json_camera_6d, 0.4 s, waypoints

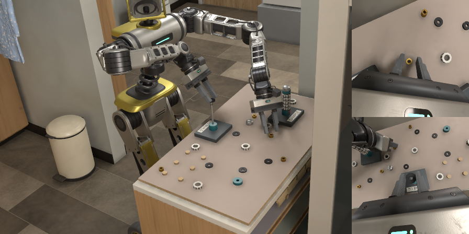R 131 -74 1835, 57 82 7, -60 47 -65, 27. L 355 46 1832, 20 98 3, -97 20 -14, 31. Base. Camera 1080, -10 -85 -52
{"right": {"position": [0.131, -0.074, 1.835], "rotation": [0.564, -0.331, -0.756, -0.595, 0.471, -0.651], "gripper": 0.027}, "left": {"position": [0.355, 0.046, 1.832], "rotation": [0.141, 0.005, -0.990, -0.969, 0.205, -0.137], "gripper": 0.031}, "base": [0.000, 0.000, 0.000]}

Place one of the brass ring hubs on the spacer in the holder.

{"right": {"position": [0.132, -0.061, 1.842], "rotation": [0.564, -0.331, -0.757, -0.596, 0.471, -0.650], "gripper": 0.000}, "left": {"position": [0.356, 0.060, 1.843], "rotation": [0.142, 0.005, -0.990, -0.969, 0.205, -0.138], "gripper": 0.031}, "base": [0.000, 0.000, 0.000]}
